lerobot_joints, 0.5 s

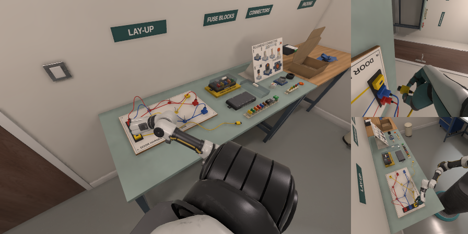R joints -6 37 115 54 -39 -85, 505 -317 120, 82 -22 -53, 28 96 3, 7, tips 16 30 124, 16 60 125, 6 45 62, -10 43 55, -22 42 50. Torso joints 435. Base. Head -52 45. Camera 41 -69 680, 43 -55 -72, -79 -62 0
{"j1.pos": -6.4, "j2.pos": 36.7, "j3.pos": 115.2, "j4.pos": 53.8, "j5.pos": -38.8, "j6.pos": -85.2, "grip.pos": 8, "thumb_x.pos": 16.2, "thumb_y.pos": 30.3, "thumb_z.pos": 123.6, "index_x.pos": 15.8, "index_y.pos": 60.2, "index_z.pos": 124.9, "middle_x.pos": 6.1, "middle_y.pos": 45.4, "middle_z.pos": 62.5, "ring_x.pos": -10.5, "ring_y.pos": 43.3, "ring_z.pos": 55.3, "little_x.pos": -22.0, "little_y.pos": 41.8, "little_z.pos": 50.5, "t1.pos": 435.3, "forward.pos": 0.0, "left.pos": 0.0, "turn_left.pos": 0.0, "pan.pos": -52.0, "tilt.pos": 45.5}

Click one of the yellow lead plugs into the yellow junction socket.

{"j1.pos": -6.5, "j2.pos": 33.8, "j3.pos": 111.3, "j4.pos": 56.1, "j5.pos": -37.5, "j6.pos": -91.5, "grip.pos": 0, "thumb_x.pos": 17.2, "thumb_y.pos": 42.5, "thumb_z.pos": 119.8, "index_x.pos": 17.7, "index_y.pos": 48.4, "index_z.pos": 121.0, "middle_x.pos": 6.1, "middle_y.pos": 45.5, "middle_z.pos": 62.5, "ring_x.pos": -10.7, "ring_y.pos": 43.6, "ring_z.pos": 54.9, "little_x.pos": -21.5, "little_y.pos": 41.8, "little_z.pos": 50.5, "t1.pos": 435.4, "forward.pos": 0.2, "left.pos": -0.2, "turn_left.pos": 0.0, "pan.pos": -51.9, "tilt.pos": 45.4}
